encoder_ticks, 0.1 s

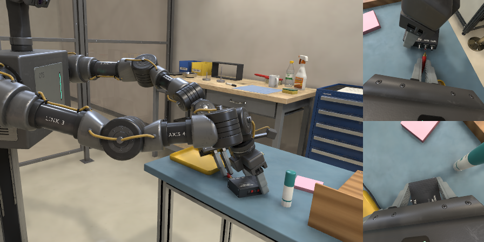R joints 72 8 -10 35 -66 -67 48, 793 -222 21, 43 15 -89, 33 -94 0, 65. L joints 96 -11 -123 47 -21 18 96, 717 -157 21, 34 -60 -72, -93 -33 -17, 10. Torso joints 626. Camera 553 -977 410, 2 96 -27, 100 -1 4
2870,2141,1938,2442,1295,1287,2594,65,3143,1924,646,2586,1812,2255,3145,10,626

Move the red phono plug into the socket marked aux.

2870,2141,1938,2441,1295,1287,2594,55,3139,1912,645,2563,1810,2267,3144,0,626
